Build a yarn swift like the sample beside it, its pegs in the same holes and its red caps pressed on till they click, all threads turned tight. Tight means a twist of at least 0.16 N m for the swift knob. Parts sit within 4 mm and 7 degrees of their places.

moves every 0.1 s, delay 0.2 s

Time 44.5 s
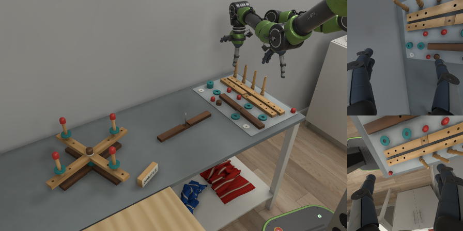C538 R624699602500600500464500593126t500425646i512574647m488574647e680619562 L571690625483588545532548418126t500575645i512426647m488426647e607627534

R502499499 L501499499
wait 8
R502498500501501500500t500501500i500499500m500499500 L500498498
R503495511502508500500t500509500i500491500m500491500 L490497493500498500500
R507492525505518500500t500512500i500488500m500488500 L478495488500495500500
R518489541507531499500t500511500i500489500m500489500 L463492480500492500500
R532487551509542499500t500510499i500490499m500490499 L453490474500490500500
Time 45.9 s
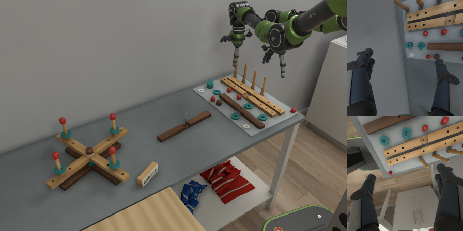C538 R624699603500600501466500594126t500427646i512571647m488571647e680619563 L570690625483588545532548418126t500575645i512426647m488426647e606627534

R549489551510551499500t500511500i500489500m500489500 L448489469500489500500
R562490545509555499500t500511500i500489500m500489500 L446489466500489501500
R571493532508557500500t500512500i500488500m500488500 L447488464500488501500
R576493519506558500500t500511500i500489500m500489500 L447488463500488501500
R576493503504558501500t500511500i500489500m500489500 L447487463501488501500
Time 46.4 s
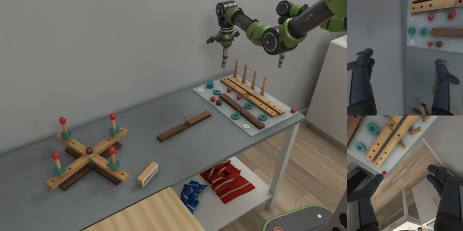C538 R637695622505599511521488597091t500445646i512553647m488553647e691625566 L552687615478588542542548423126t500575645i512426647m488426647e600629529

R573492491503559502500t500511500i500488500m500488500 L447488462502488501500
R568490477501559504500t500512500i500488500m500488500 L447487462503488502500
R561486466500558506500t500504500i500498500m500498500 L449488463503488503500
R553482455499558508500t500510498i500493499m500493499 L457489467503490503500
R544478447499557509500t500503500i500496500m500496500 L466491473502492502500
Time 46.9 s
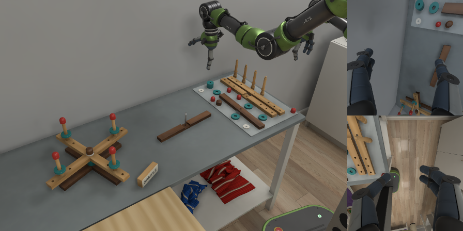C538 R666692625512599509584485552058t500462646i512537647m488537647e713642552 L531682601470587539554550432126t500575645i512426647m488426647e592630522

R538475444499553510500t500509498i500492499m500492499 L479494482
R537475446499547510500t500521494i500483496m500483496
R550481460499532508500t500506499i500496499m500496499 L497498496500499501500
R566489476t500495502i500503501m500503501
R578495488499507502500
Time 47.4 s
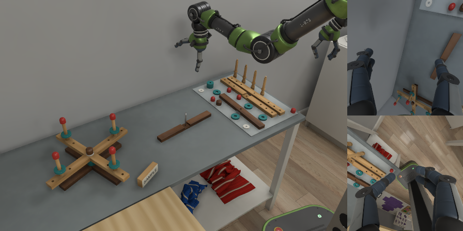C538 R684684606504600501598497479036t500474644i512527646m488527646e729652524 L518679591464585538559553439126t500575645i512426647m488426647e588630518

R582499494
R578500495
R570500496
R555500496
R541500497
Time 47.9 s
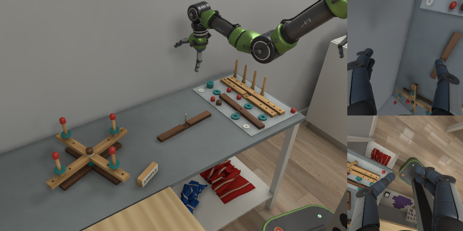C538 R712682600499600500593501464043t500469646i512530647m488530647e733652511 L518679591463585538559553439126t500575645i512426647m488426647e588630518

R525500498
hold
hold
hold
hold
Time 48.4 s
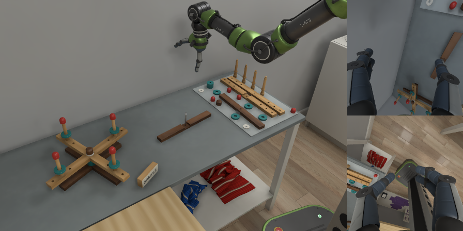C538 R728682599499600500593501464043t500469646i512530647m488530647e732652511 L518679590463585538559553439126t500575645i512426647m488426647e588630518

hold
hold
hold
R502499499 L502498498
hold
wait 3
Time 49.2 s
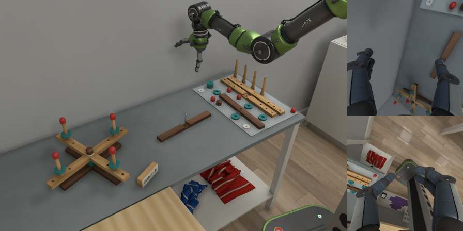C538 R728682599500600500593500465043t500469646i512530647m488530647e732652512 L518679590463585538559553439126t500575645i512426647m488426647e588630518

B500500502
B501501509
B501503519
B502505530
B502506539
B503507548
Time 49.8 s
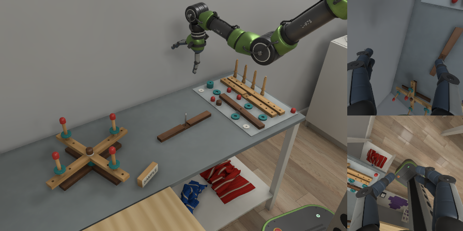C538 R723682601499600500595501468043t500469646i512530647m488530647e731652513 L513679584462585536561553441126t500575645i512426647m488426647e586630515

B503509555
B503510562
B503510568
B504511573
B504512576
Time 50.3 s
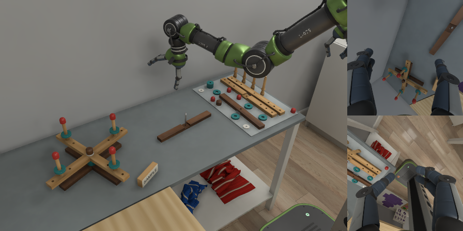C538 R691682605500600500599500488043t500469646i512530647m488530647e718652520 L489679545455585528572553455126t500575645i512426647m488426647e576630494

B504512578
B504512579
B504512578
B503511576
B503511573
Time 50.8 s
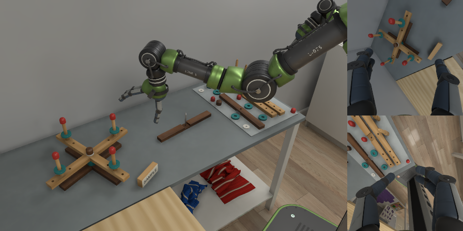C538 R646682599500600500598500518043t500469646i512530647m488530647e697652526 L471679482449585514582553478126t500575645i512426647m488426647e569630460

B504510568
B504510562
B503508555
B502507547
B502506539
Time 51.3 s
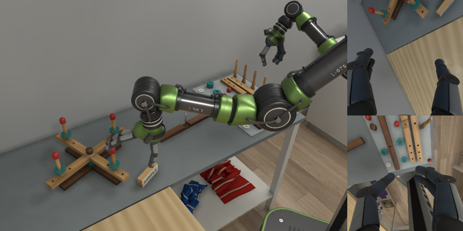C538 R610681583500600500590500543043t500469646i512530647m488530647e677652526 L471679425447585500585553500126t500575645i512426647m488426647e571630428

B502505530
B501503519
B500501509
hold
hold
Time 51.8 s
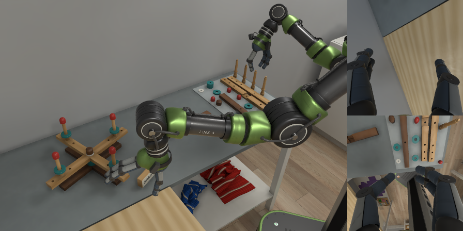C538 R595681573500600500585500553043t500469646i512530647m488530647e668652524 L475679399448585494584553510126t500575645i512426647m488426647e576630412

hold
hold
hold
hold
R501502500 L501501500
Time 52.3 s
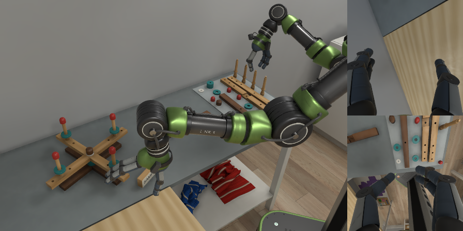C538 R595682573500600500585500553043t500469646i512530647m488530647e667652524 L476679400447585494584553510126t500575645i512426647m488426647e576630412

R501507500e499507501 L502506500e499506500
R502514500e499515501 L502513501e499513500
R502521500e499522501 L502521501e499521500
R501528500e500526500 L501527500e499525500
R501533500e500528500 L501532500e499527500
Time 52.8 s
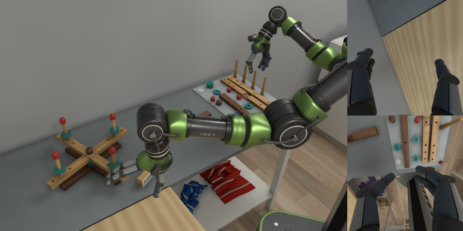C538 R595684573500600500585500553043t500469646i512530647m488530647e668654524 L476682400448585494584553510126t500575645i512426647m488426647e576632412

R501532500e500529500 L501532500e499528500
R501530500e499529501 L501530500e499528500
R501528500e499529501 L501528500e499528500
R501528500e499529501 L501527500e499528500
R501528500e499529501 L501527500e499528500
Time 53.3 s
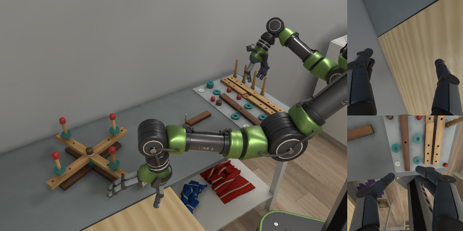C538 R595697573500600500585500553043t500469646i512530647m488530647e668664523 L476694400448585494584553510126t500575645i512426647m488426647e576643412

R501529501e499529501 L501528500e499528500
R501529501e499529501 L501528500e499528500
R501528500e499529501 L501527500e499528500
R501528500e499529501 L501528500e499528500
R501528500e499529501 L502528500e499528500
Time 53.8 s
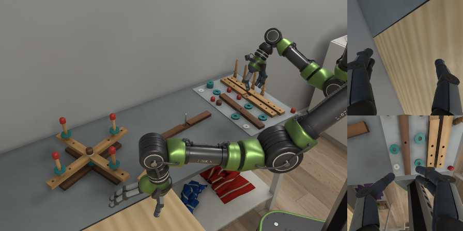C538 R595708573500600500585500553043t500469646i512530647m488530647e668676523 L476706400447585494584553510126t500575645i512426647m488426647e576654412

R501528500e499529501 L502527500e499528500
R501526500e499529501 L502525500e499528500
R501521500e498529502 L501521500e498527500
R501514500e498521502 L501514500e498520500
hold
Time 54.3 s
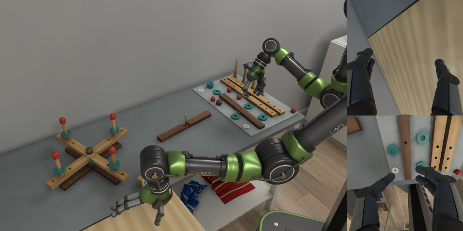C538 R595720573500600500585500553043t500469646i512530647m488530647e668687523 L476717400448585494584553510126t500575645i512426647m488426647e576666412

hold
hold
R502501500
hold
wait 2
R502510502
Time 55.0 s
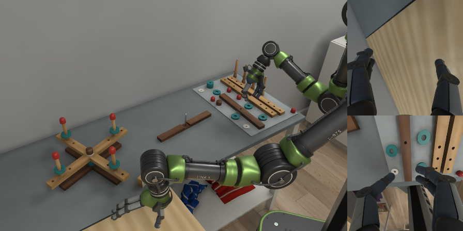C538 R595722573500600500585500553043t500469646i512530647m488530647e667693524 L476719400448585494584553510126t500575645i512426647m488426647e576671412

R503520503
R503534504
R503544503
R502547502501501500500
R502544501
R502536500
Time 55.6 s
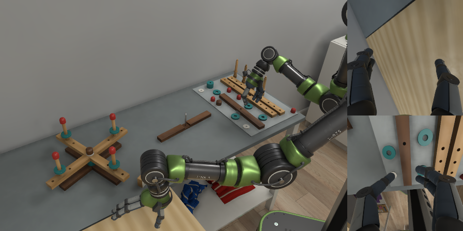C538 R596731574500600499585500553043t500469646i512530647m488530647e669693522 L476719400447585494584553510126t500575645i512426647m488426647e576671412

R502527500
R501517500
R501508500
hold
hold
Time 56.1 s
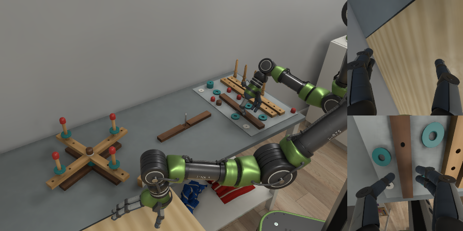C538 R596745574500600500585500553043t500469646i512530647m488530647e670693521 L476719400448585494584553510126t500575645i512426647m488426647e576671412

hold
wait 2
R501506501
R501513501
R501516501
R501515500
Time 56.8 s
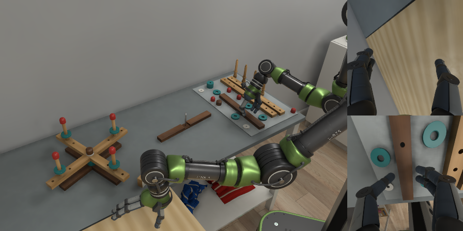C538 R596747574500600500585500553043t500469646i512530647m488530647e670693521 L476719400448585494584553510126t500575645i512426647m488426647e576671412

R501510500
hold
hold
hold
hold
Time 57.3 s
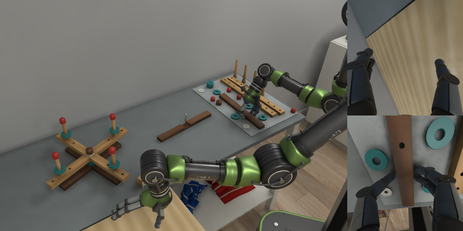C538 R596751575500600500585500553043t500469646i512530647m488530647e670693521 L476720400448585494584553510126t500575645i512426647m488426647e576671412

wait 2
Rt500509500i500491500m500491500
R500500500t500504499i500497499m500497499
Rt500515495i500488497m500488497
Rt500505500i500495500m500495500
Rt500499501i500500501m500500501
Rt500511497i500491498m500491498
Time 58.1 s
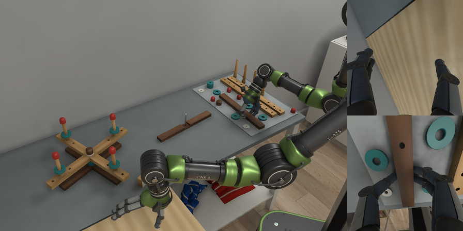C538 R596751574500600500585500553030t500477644i512524646m488524646e670693521 L476720400448585494584553510126t500575645i512426647m488426647e576671412

Rt500525489i500481493m500481493
R501498500t500533483i500475490m500475490
R501486500t500530484m500475490
R498471499500499500500t500530485i500473490m500473490
R486456494500498501500i500473489m500473489
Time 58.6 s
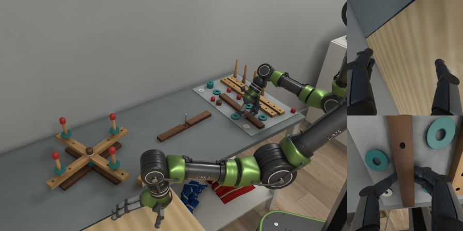C538 R596751574500600500585500553027t500479644i512523646m488523646e670693521 L476720400448585494584553510126t500575645i512426647m488426647e576671412

R470447488501497501500
R452450480501496501500
R438458474501496501500
R429470470501496501500
R424479468501496502500
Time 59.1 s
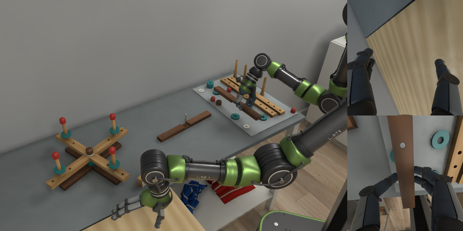C538 R586734570500600501583500555027t500479643i512523646m488523646e667693524 L476719400447585494584553510126t500575645i512426647m488426647e576671412

R422486466501496502500
R421490466501496502500
R421493466501496502500
R422496467502496502500
R428497469501496502500
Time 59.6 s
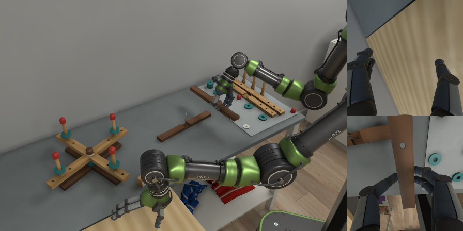C538 R555727557499600503580499560027t500479643i512523646m488523646e650691533 L476720400448585494584553510126t500575645i512426647m488426647e576671412

R437499473501496502500
R452501480
R467502486501498502500
R482502493
hold
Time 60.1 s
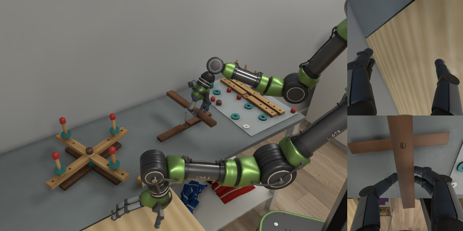C538 R529727546497600504577499564027t500479643i512523646m488523646e629685535 L476720399448585494584553510126t500575645i512426647m488426647e576671412

hold
Rt500529487
hold
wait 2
R501500500
R501502500501500498500
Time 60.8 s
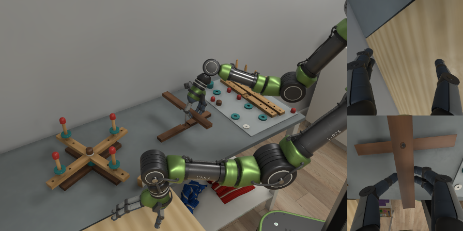C538 R526728545496600505577500564027t500479644i512523646m488523646e625683535 L476720399448585494584553510126t500575645i512426647m488426647e576671412

R501504500501500497500
R500505501501501496500
R500505501501501496500
R500505501
R501506500501500499500
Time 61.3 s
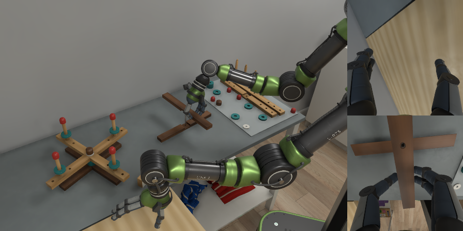C538 R526729545500600506577497564027t500479644i512523646m488523646e624683535 L476720399448585494584553510126t500575645i512426647m488426647e576671412

R502506500
R502507500
R502506501
R501506501
R501506501
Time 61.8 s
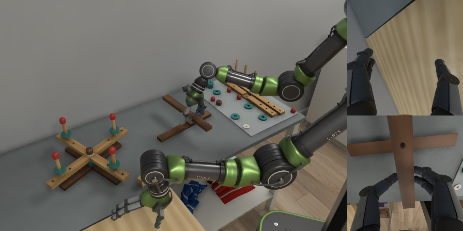C538 R526732545502600506577495564027t500479644i512523646m488523646e623682534 L476720399448585494584553510126t500575645i512426647m488426647e576671412

R501506500t500529487i500472488
hold
hold
hold
hold
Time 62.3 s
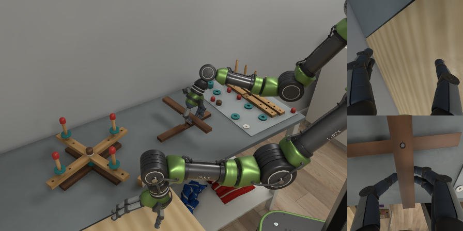C538 R526735545501600506577495564027t500479644i512523646m488523646e623682534 L476720399448585494584553510126t500575645i512426647m488426647e576671412

R501510501
R501521501
R501530501
R501534500
R501532500
R501529500
